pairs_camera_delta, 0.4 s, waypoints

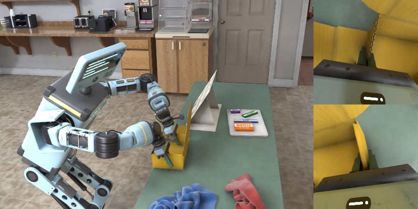R 73 298 1605, 47 84 27, -21 41 -89, 17. L 125 218 1815, 45 86 26, -25 40 -88, 2. Base. Camera 952, -5 -91 -40

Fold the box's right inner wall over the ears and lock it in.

R: position x=+3 y=+4 z=-1 rotation rx=-0.3 ry=+0.1 rz=+0.1 grip=-8 | L: position x=+0 y=+11 z=+4 rotation rx=+0.0 ry=+0.1 rz=+0.5 grip=-2 | base forward=+0 left=+0 turn_left=+0.0
